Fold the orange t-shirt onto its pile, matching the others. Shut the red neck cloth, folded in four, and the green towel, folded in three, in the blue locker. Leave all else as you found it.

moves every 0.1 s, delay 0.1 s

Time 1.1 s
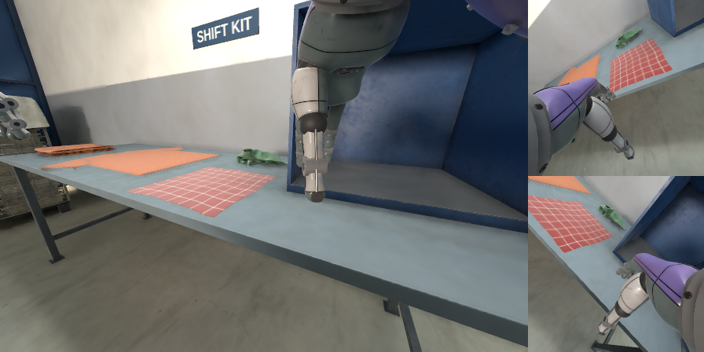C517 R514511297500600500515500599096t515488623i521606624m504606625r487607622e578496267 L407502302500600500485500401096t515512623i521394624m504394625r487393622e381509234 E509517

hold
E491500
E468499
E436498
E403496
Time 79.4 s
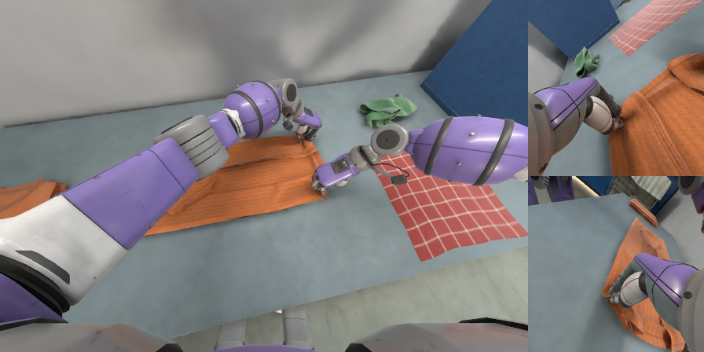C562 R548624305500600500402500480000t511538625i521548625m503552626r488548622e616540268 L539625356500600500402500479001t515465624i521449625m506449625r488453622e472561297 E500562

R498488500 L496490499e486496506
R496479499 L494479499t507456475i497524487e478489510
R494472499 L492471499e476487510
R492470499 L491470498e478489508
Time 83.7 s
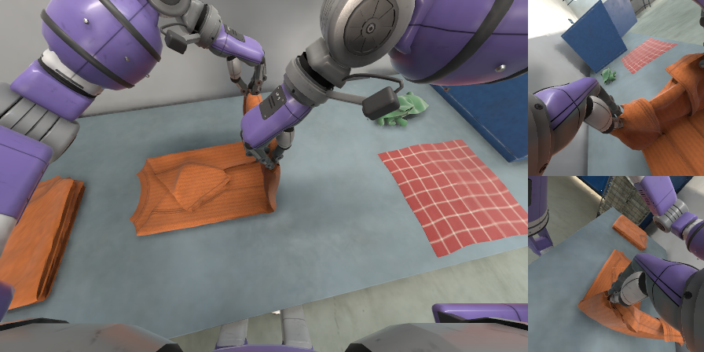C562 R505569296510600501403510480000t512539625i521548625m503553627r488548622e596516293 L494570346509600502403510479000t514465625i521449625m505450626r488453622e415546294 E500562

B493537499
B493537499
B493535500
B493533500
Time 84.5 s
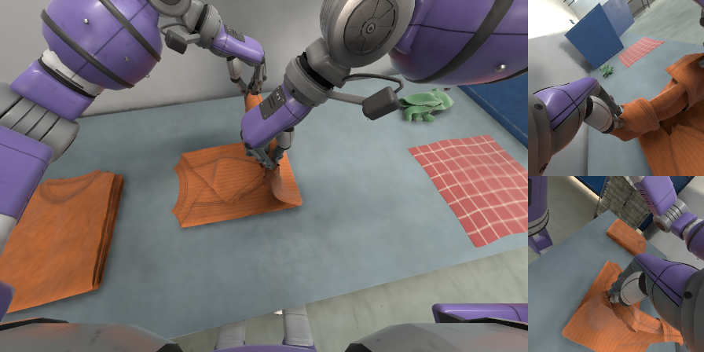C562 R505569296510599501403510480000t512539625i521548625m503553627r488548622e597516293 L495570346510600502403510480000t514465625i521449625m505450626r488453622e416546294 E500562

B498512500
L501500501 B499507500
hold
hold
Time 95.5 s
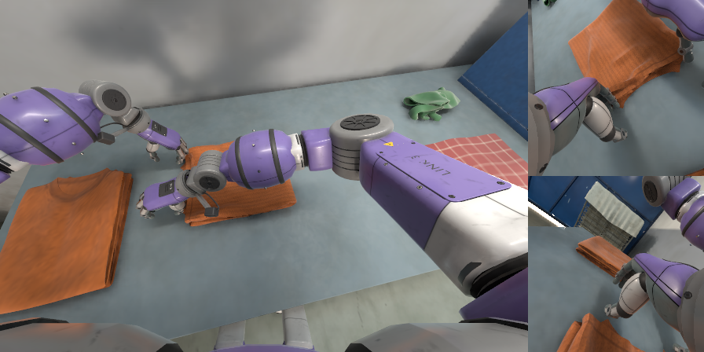C562 R433616285464593492409464481045t515517624i521577625m504577625r488577622e543561298 L424616328465593492409464481045t515483624i521424626m504423625r488423621e389549265 E500562

R496477499500500499500 L496477500500500499500
R497475499500500499500 L497475500500500499500
R498479499500500499500e498487506 L498479500500500499500
R499484500 L499484500
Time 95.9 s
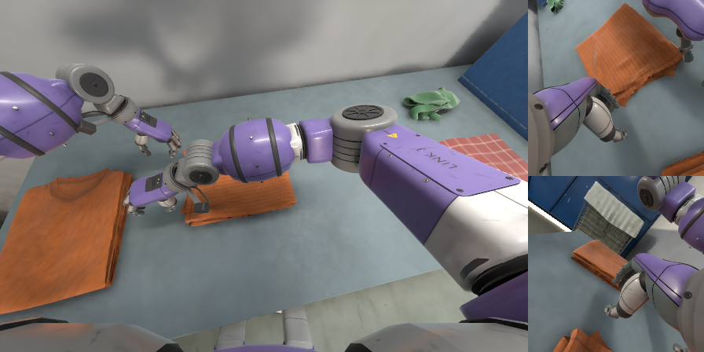C562 R432607284466594493408465480045t515517624i521577625m504577625r488577622e542557300 L423607328466594492408465481045t515483624i521424626m504423625r488423621e387546264 E500562

R500492500 L500492500
R500497500
hold
hold
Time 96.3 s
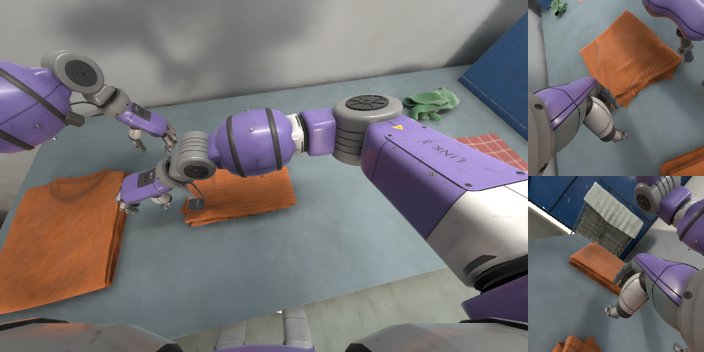C562 R431603284467594493408466481045t515517624i521577625m504577625r488577622e542554302 L423603328467594492408466481045t515483624i521424626m504423625r488423621e386544264 E500562

B500500499
B496499491
B490498476
B484497459
B479495446
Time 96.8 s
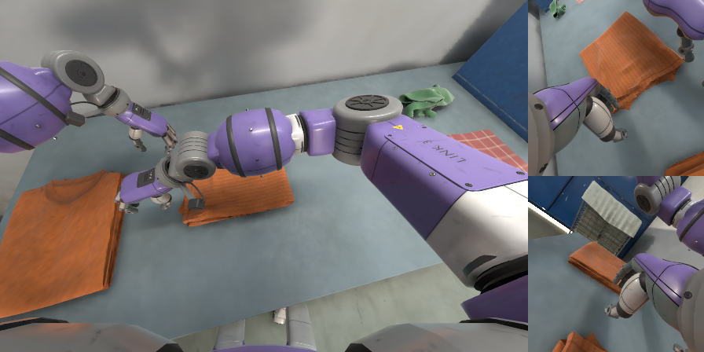C562 R432603284467594492408466481045t515517624i521577625m504577625r488577622e542554301 L423603328467594492408466481045t515483624i521424626m504423625r488423621e387544263 E500562

B474494436
B473494433
B473495433
B476495440
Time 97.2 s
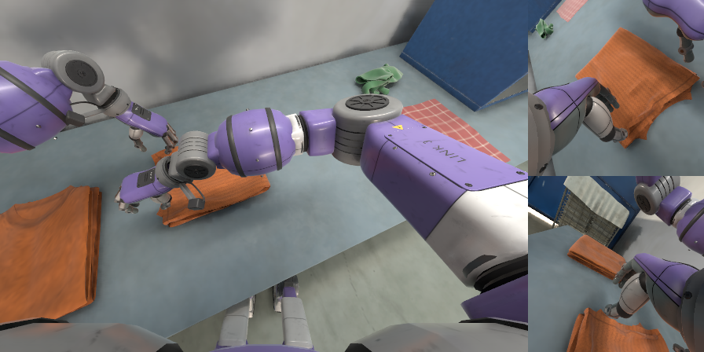C562 R431603284466594493408466481045t515517624i521577625m504577625r488577622e542554301 L422603328467594492408466481045t515483624i521424626m504423625r488423621e386544264 E500562

B480496451
B486497465
B493498481
hold
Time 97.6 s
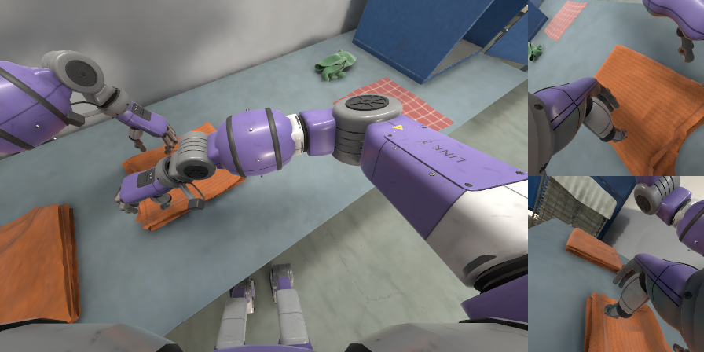C562 R431603284466594493408466480045t515517624i521577625m504577625r488577622e542554302 L422602328466594492408465481045t515483624i521424626m504423625r488423621e386544264 E500562

hold
hold
hold
hold
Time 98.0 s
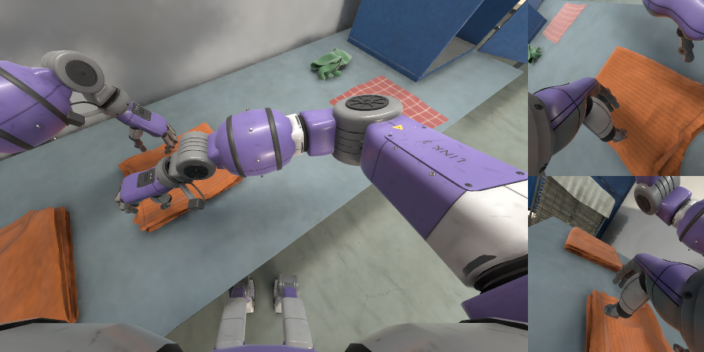C562 R431603284466594492408466481045t515517624i521577625m504577625r488577622e542554301 L423603328466594492408466481045t515483624i521424626m504423625r488423621e387544263 E500562

hold
hold
R506499504500504499500t500496500i500503500m500504500r500504500 L500500503t500503500i500497500m500497500r500497500
R514499507499508499500t500495500i500505500m500505500r500505500 L500500505500499499500t500505500i500495500m500495500r500494500
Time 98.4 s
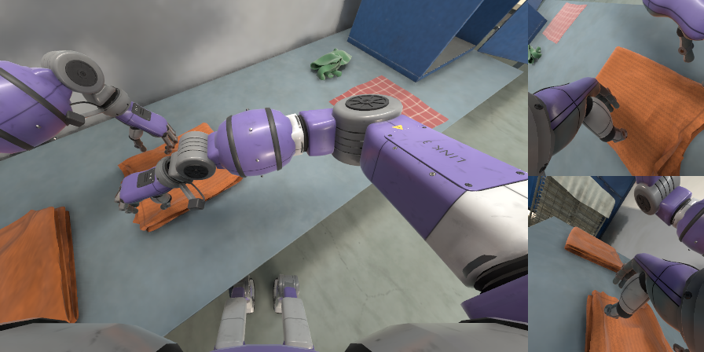C562 R432603284467594493408466481045t515517624i521577625m504577625r488577622e542554302 L422603328467594492408466481045t515483624i521424626m504423625r488423621e387544264 E500562

R522499511499512498500 L501499508501498499500r500495500
R527499515498515497500 L502499511501497498500
R529498517498517497500 L502499512
R528498516499517497500 L501499511501498499500
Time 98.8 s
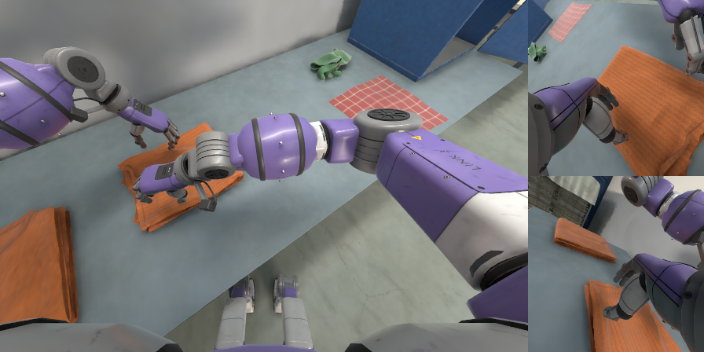C562 R442602290469595497405469500055t515512624i521582625m504582625r488582622e552559300 L423602332469595492408468478054t515488624i521419626m504418625r487418621e388545266 E500562

R527499515499517496500 L502499511501497498500
R527499515499517496500 L502500511501497498500
R526499515498518496500 L502500511500498498500
R525499515498518497500 L503500511500498499500
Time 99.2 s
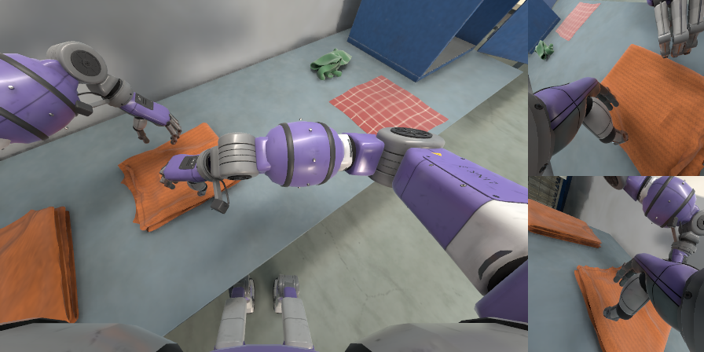C562 R454601297474596503407474525055t515512624i521582625m504582625r488582622e563565295 L424602337472596492408470474054t515488624i521419626m504418625r487418621e390546268 E500562

R524499515499517497500 L503500510501497499500
R524500514499517496500 L504500510501497498500
R521500513498517496500e508502496 L504499510501498498500
R520499513498517496500 L504500510501498498500
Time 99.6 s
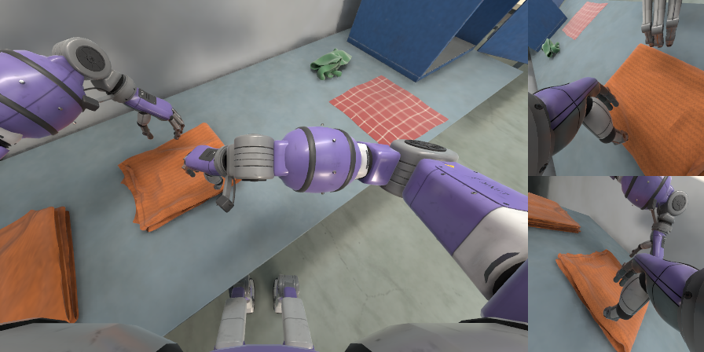C562 R465601303479598506416479550055t515512624i521582625m504582625r488582622e570568291 L425602341474596491408473471054t515488624i521419626m504418625r487418621e392547272 E500562

R518499512499517496500 L504500510501497499500
R517500511499517497500 L504500510501497499500
R515500511499517497500 L505500510501498498500
R514500510499517496500 L506500509501498498500
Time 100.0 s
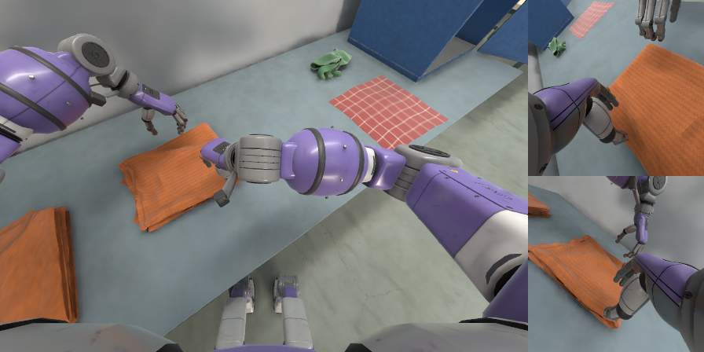C562 R473601309486599508431484570055t515512624i521582625m504582625r488582622e572570289 L427602346477597492409475467054t515488624i521419626m504418625r487418621e394548274 E500562

R512500509498518496500 L506500509501497498500
R510500508498517496500e490502502 L505500509
R508500508499517496500e487501503 L506500509501498499500
R506500507499517497500 L506500509501497498500
